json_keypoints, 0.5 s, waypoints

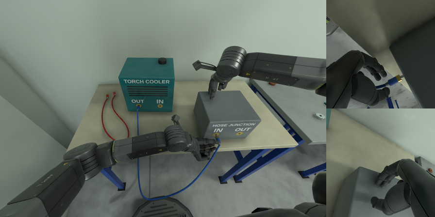R 499 -312 169, -10 -1 -99, 90 -42 -8, 25, tips 15 26 125, 23 67 126, 6 67 126, -10 40 66, -21 40 59. L 304 -271 57, -1 -99 -10, -1 -10 99, 21, tips 15 -29 125, 24 -65 125, 6 -65 125, -10 -40 66, -21 -39 60. Base. Head -9 46. Camera 80 -15 561, 68 -10 -73, -15 -99 0
{"right": {"points": [510.5, -310.3, 288.7, 478.2, -302.4, 171.3, 519.1, -321.4, 167.4], "thumb": [15.4, 26.5, 124.6], "index": [23.5, 66.5, 125.6], "middle": [6.2, 67.0, 125.6], "ring": [-9.5, 40.4, 66.1], "little": [-21.4, 39.5, 59.1]}, "left": {"points": [304.8, -151.9, 69.3, 303.4, -273.3, 77.4, 303.6, -269.1, 36.6], "thumb": [15.2, -28.7, 124.5], "index": [23.5, -64.5, 125.4], "middle": [6.3, -64.9, 124.9], "ring": [-9.8, -40.1, 65.9], "little": [-21.0, -38.8, 59.9]}, "base": [0.0, 0.0, 0.000], "head": [-0.151, 0.798]}

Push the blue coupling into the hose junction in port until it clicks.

{"right": {"points": [509.0, -311.1, 265.5, 476.2, -302.5, 148.1, 517.2, -321.5, 144.1], "thumb": [15.4, 26.0, 124.5], "index": [24.1, 67.9, 125.8], "middle": [6.3, 66.9, 125.6], "ring": [-9.5, 40.4, 66.2], "little": [-21.1, 39.6, 59.2]}, "left": {"points": [302.4, -172.5, 68.9, 301.2, -294.1, 75.2, 301.6, -289.2, 34.2], "thumb": [15.4, -28.4, 124.8], "index": [23.6, -64.5, 125.5], "middle": [5.8, -64.8, 125.2], "ring": [-9.9, -40.1, 65.5], "little": [-20.8, -38.7, 60.0]}, "base": [0.4, 0.0, -0.001]}
